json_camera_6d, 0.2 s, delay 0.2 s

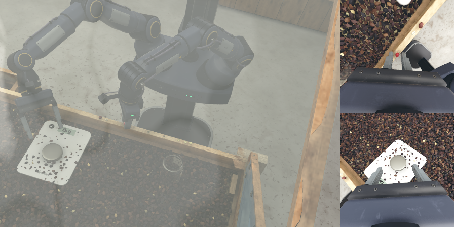R -397 52 1227, 28 94 18, -86 33 -40, 86. L -150 29 1320, -17 63 76, -30 -76 57, 23. Camera 1113, 12 -63 -77
{"right": {"position": [-0.397, 0.052, 1.227], "rotation": [0.436, 0.038, -0.899, -0.855, 0.328, -0.401], "gripper": 0.086}, "left": {"position": [-0.150, 0.029, 1.320], "rotation": [-0.940, 0.128, -0.317, -0.298, -0.763, 0.574], "gripper": 0.023}}

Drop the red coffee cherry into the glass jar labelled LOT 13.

{"right": {"position": [-0.397, 0.052, 1.227], "rotation": [0.436, 0.038, -0.899, -0.855, 0.328, -0.401], "gripper": 0.086}, "left": {"position": [-0.150, 0.029, 1.320], "rotation": [-0.940, 0.127, -0.317, -0.297, -0.763, 0.575], "gripper": 0.010}}
